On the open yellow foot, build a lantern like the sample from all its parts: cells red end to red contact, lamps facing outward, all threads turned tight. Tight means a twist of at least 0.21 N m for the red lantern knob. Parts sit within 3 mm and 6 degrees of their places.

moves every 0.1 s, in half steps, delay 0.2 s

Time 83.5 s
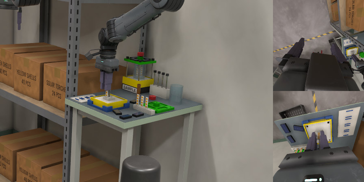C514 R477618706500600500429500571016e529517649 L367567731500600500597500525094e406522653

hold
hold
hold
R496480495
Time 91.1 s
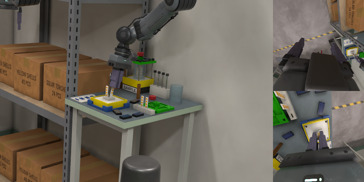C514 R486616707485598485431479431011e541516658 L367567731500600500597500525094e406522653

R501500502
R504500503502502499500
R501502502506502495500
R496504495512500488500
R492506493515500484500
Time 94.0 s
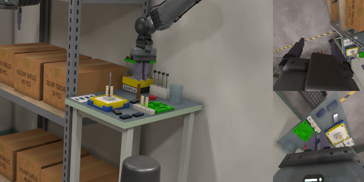C514 R514605699500600500403500474016e560499640 L367567731500600500597500525094e406522653

R515538495499594498500
R513534494499588498500e421516478
R508524498500572500500e438512486
R506516499500552500500e452508492
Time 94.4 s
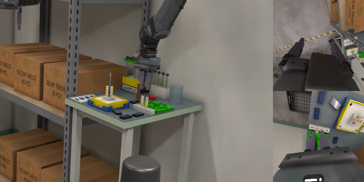C514 R518613698500600500410500544016e541503630 L367567731500600500597500525094e406522653

R502508499502526499500
hold
R500500500500500500500
hold
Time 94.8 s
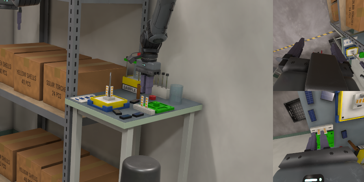C514 R519617697500600500429500571016e531505628 L367567731500600500597500525094e406522653

hold
R501516502
R501532502
R498530501
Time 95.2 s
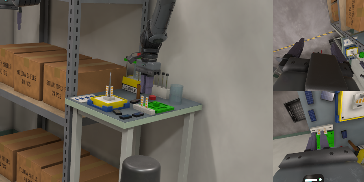C514 R519617697500600500429500571016e530505628 L367567731500600500597500525094e406522653

R500522500
R502518499
R500516500
R500510500
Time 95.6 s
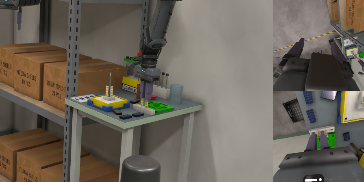C514 R519623697500600500429500571016e530507631 L367567731500600500597500525094e406522653

hold
R500500500
R500500500500500500491
hold
hold
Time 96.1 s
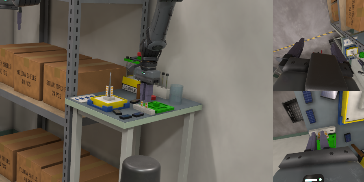C514 R519625697500600500429500571016e530508632 L367567731500600500597500525094e406522653

hold
hold
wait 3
R497474499
R494448496
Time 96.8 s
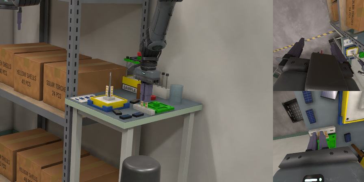C514 R519625697500600500429500571011e530508632 L367567731500600500597500525094e406522653

R477432489
R456428481
R433436472
R419450470e532480487
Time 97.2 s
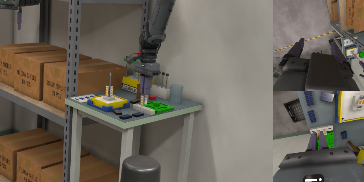C514 R517615696500600500429500571011e530504626 L367567731500600500597500525094e406522653

R408462475500496500500e539498512
R410472483500486500500e535516532
R423484493501456502500
R441492502501426502500
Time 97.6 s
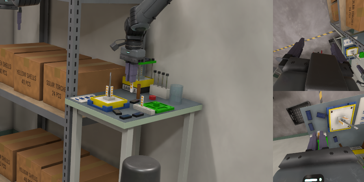C514 R500603690500600500428500570011e536500623 L367567731500600500597500525094e406522653

R456496510502412504500
R462498514500410504500
R467500514500410504500
R470502517498410505500
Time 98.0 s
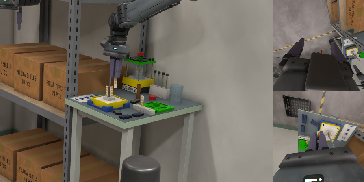C514 R486601690498600501404498528011e547505637 L367567731500600500597500525094e406522653

R476502518498412505500
R477502518498412505500
R480504518497410504500
R481504520496410502500
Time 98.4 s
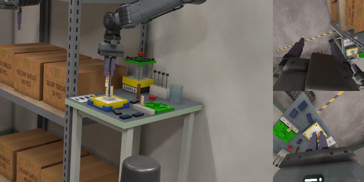C514 R479601694495600498408495460011e550509648 L367567731500600500597500525094e406522653

R484504521496412502500
R487506519496412502500
R490506520495412503500
R489506523494412501500
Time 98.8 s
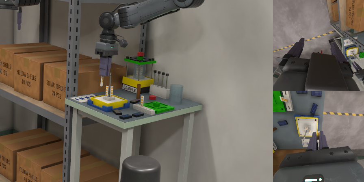C514 R475602698496600493455492411011e547514657 L367567731500600500597500525094e406522653

R491508522496410500500
R493508521497410499500
R497508521496412497500
R497510521496412497500
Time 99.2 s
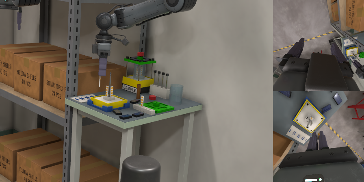C514 R473604703502599489523489403011e541518667 L367567731500600500597500525094e406522653

R497510521496412497500
R501510520496412497500
R501512520498410496500
R502514519498412496500
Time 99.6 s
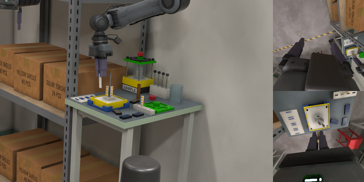C514 R472606708512599492579486440011e537520682 L367567731500600500597500525094e406522653

R504516518498412496500
R506518513500412496500
R508520507500412496500
R512520503501416497500
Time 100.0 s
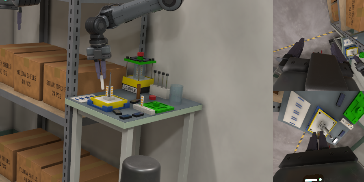C514 R473609712518598501598482505011e536518700 L367567731500600500597500525094e406522653

R514520498501432497500
R514516493501452497500
R505510493500474500500
hold
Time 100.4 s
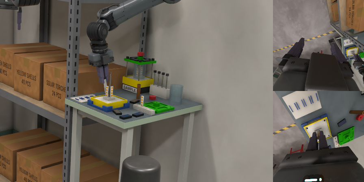C514 R475613713517598513577479560011e536511716 L367567731500600500597500525094e406522653

hold
hold
R499500498500500500500
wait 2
R498502501
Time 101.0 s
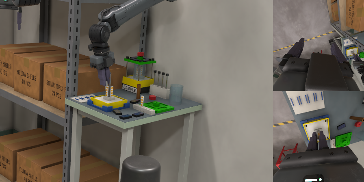C514 R476615712515598515569479569011e536510719 L367567731500600500597500525094e406522653

R498506501
R500508500
R500506500
hold
hold
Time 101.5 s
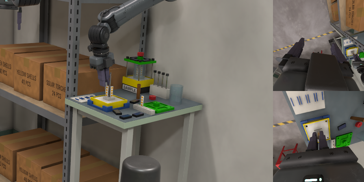C514 R476615712515598515569479569011e535510719 L367567731500600500597500525094e406522653

R501498502
R501494502
hold
hold
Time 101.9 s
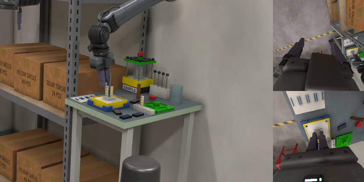C514 R476615713515598515569479569011e535510719 L367567731500600500597500525094e406522653

hold
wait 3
R499504498
R500508500
R500506500
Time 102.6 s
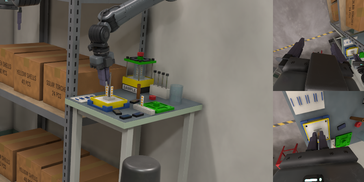C514 R476615713515598515570479569011e535510719 L367567731500600500597500525094e406522653

hold
hold
R501498502
R501494502
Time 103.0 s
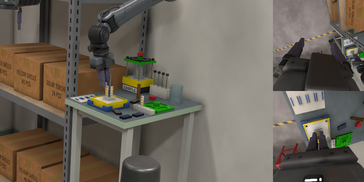C514 R476616712515598514569479569011e535510719 L367567731500600500597500525094e406522653

hold
hold
hold
hold
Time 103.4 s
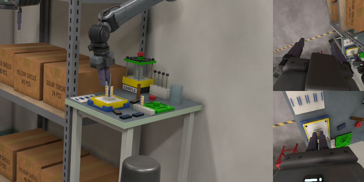C514 R476615713515598515570479569011e535510719 L367567731500600500597500525094e406522653

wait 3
R500504500
R498508501
R498506501
hold
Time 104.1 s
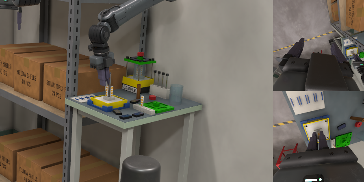C514 R476615713515598515569479569011e535510719 L367567731500600500597500525094e406522653

hold
R499500498
R499500498498500501500
R500502500495500507500
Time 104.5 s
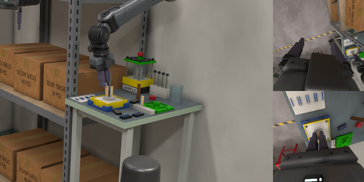C514 R476616713515598515569479569011e535510719 L367567731500600500597500525094e406522653

R504504505490500511500
R505508506485500514500
R508512507484500517500
R507514505489500514500
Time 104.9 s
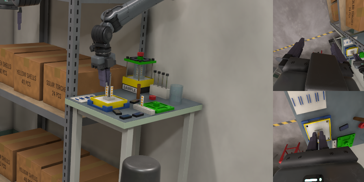C514 R476616713509599509570488570011e537509721 L367567731500600500597500525094e406522653

R504512503494500510510
R501504502495500504505
hold
hold
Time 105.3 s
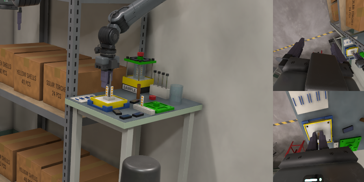C514 R477618714500600501571499570011e542506723 L367567731500600500597500525094e406522653

hold
hold
hold
hold
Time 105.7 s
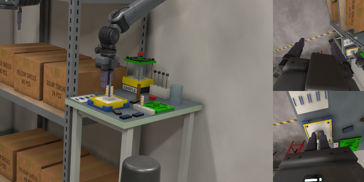C514 R477618714500600500571500570016e542506723 L367567731500600500597500525094e406522653

hold
hold
hold
hold
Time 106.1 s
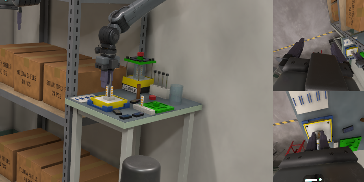C514 R477618714500600500571500570016e542506723 L367567731500600500597500525094e406522653

hold
hold
hold
hold
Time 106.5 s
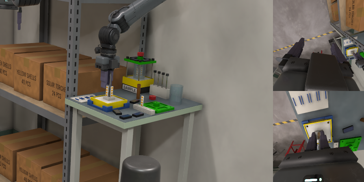C514 R477618714500600500571500570016e542506723 L367567731500600500597500525094e406522653

hold
hold
hold
hold
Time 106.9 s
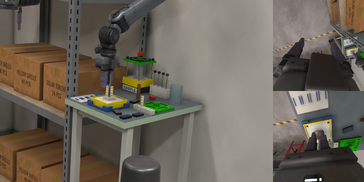C514 R477618714500600500571500570016e542506723 L367567731500600500597500525094e406522653

hold
R488472512
R476442523
R469420533
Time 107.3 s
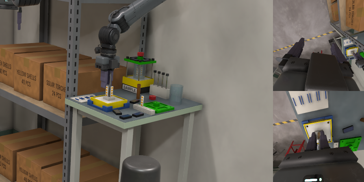C514 R477618714500600500571500570016e542506723 L367567731500600500597500525094e406522653

R473412531
R492420515
R514436498500502500500
R536468478500516500500
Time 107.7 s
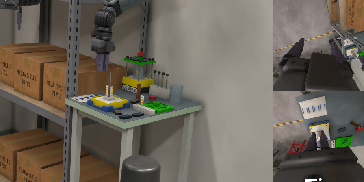C514 R471600720500600500571500570016e542503727 L367567731500600500597500525094e406522653

R551498469499534498500
R551512469497560499500
R543514475498582501500
R537516480500592500500
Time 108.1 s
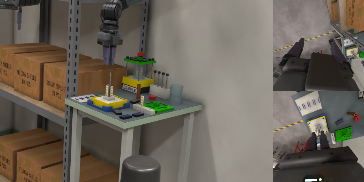C514 R480594716500600500583500556016e550500725 L367567731500600500597500525094e406522653

R533518482502594499500
R531518485500594500500
R532518487500596500500
R532518487500596500500
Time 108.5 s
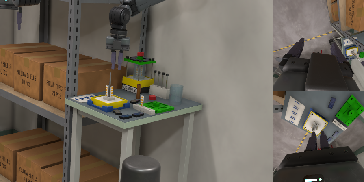C514 R488598711500600500599500488016e560501714 L367567731500600500597500525094e406522653

R529518486500594500500
R528518489500594500500
R528518489500594500500
R528516489502594499500
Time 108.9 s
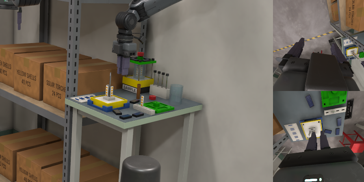C514 R494602708500600500566500425016e567501704 L367567731500600500597500525094e406522653

R526516490502594499500
R525518492500594500500
R525518492500594500500
R524516491500594500500
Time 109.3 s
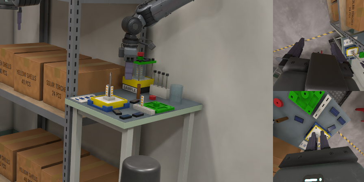C514 R501606706500600500498500400016e571501693 L367567731500600500597500525094e406522653

R524516491500594500500
R523516493502594499500
R522516494502594499500
R522516494500594500500
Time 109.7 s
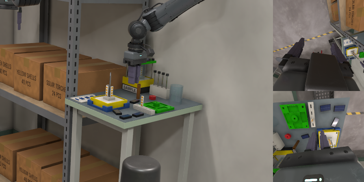C514 R506610704500600500432500427016e572501681 L367567731500600500597500525094e406522653

R522516494501594502500
R519516493500594500500
R517514494500594500500e472506438
R515514495502592499500
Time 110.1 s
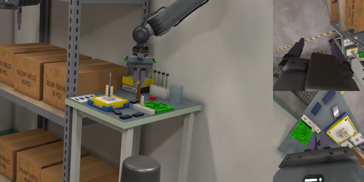C514 R511613703500600500400500491016e570502666 L367567731500600500597500525094e406522653

R513512496502588499500
R507508497500572500500
R504504500500552500500
R503502501500528500500
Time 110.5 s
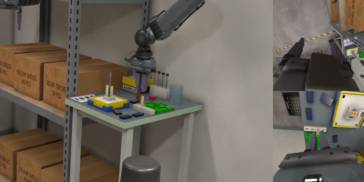C514 R514616702500600500418500557016e562504652 L367567731500600500597500525094e406522653

hold
hold
R500516500
R500532500502500499500
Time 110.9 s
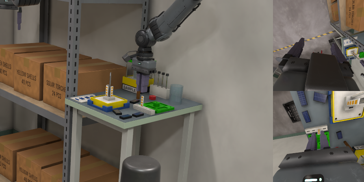C514 R515616702500600500429500571016e557505647 L367567731500600500597500525094e406522653

R498530501
R500522500500500500500
R500518500
R500516500e499506512
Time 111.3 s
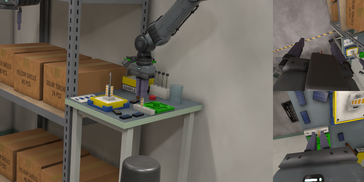C514 R515622702500600500429500571016e556506649 L367567731500600500597500525094e406522653

R500510500
hold
hold
R498500501500500500491
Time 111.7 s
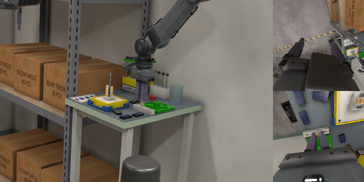C514 R515625702500600500429500571016e555508651 L367567731500600500597500525094e406522653

hold
hold
hold
hold
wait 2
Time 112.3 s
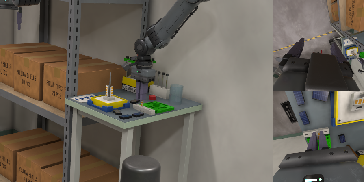C514 R515625702500600500429500571011e555508651 L367567731500600500597500525094e406522653

hold
R500476500500496500500
R498448501500488500500
R495428503501466502500
R488420508502442504500
R481432511503424505500e557476539
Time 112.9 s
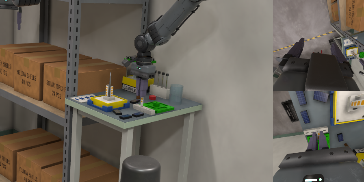C514 R514619702500600500426500568011e558506649 L367567731500600500597500525094e406522653

R471450514503416505500e546486558
R467468514500414504500e528498562
R465482515498412505500
R466492516498412505500
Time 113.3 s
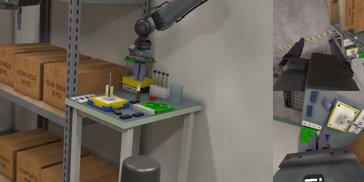C514 R510604704496600502402496520011e569500656 L367567731500600500597500525094e406522653

R465500515496414506500
R465506515496416506500
R463510516495414504500
R465514515495414504500
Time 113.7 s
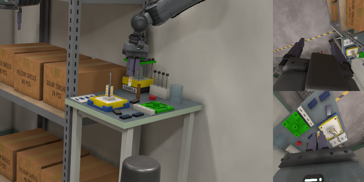C514 R502602707493600496411492454011e570503671 L367567731500600500597500525094e406522653

R465518515495414503500
R467520514495414503500
R465522515494414501500
R468524513494414501500
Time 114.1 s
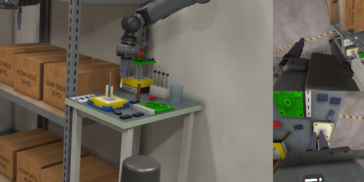C514 R495605711495599489459488410011e563509685 L367567731500600500597500525094e406522653

R470524512494414501500
R475524512495414498500
R477522511496418497500
R484516508496434497500
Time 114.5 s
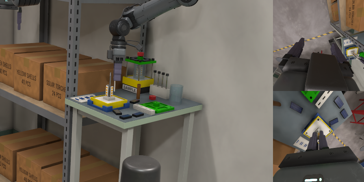C514 R487611714504599483524483404011e551513699 L367567731500600500597500525094e406522653

R493508503496454497500
R498504501499476498500
hold
hold
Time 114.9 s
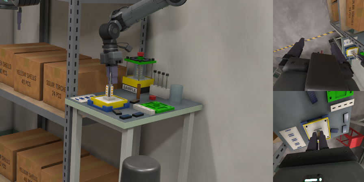C514 R484614716514598485567479429011e541514708 L367567731500600500597500525094e406522653

hold
R500502500
R502504499498502501500
R502506499
R503508501
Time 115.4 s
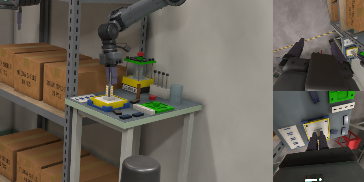C514 R484615716515598486569479431011e540514709 L367567731500600500597500525094e406522653

R500506500
hold
hold
R500498500
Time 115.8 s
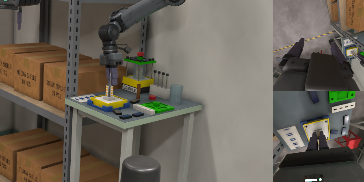C514 R484616716514598484569479431011e540514709 L367567731500600500597500525094e406522653

R500494500
hold
hold
hold
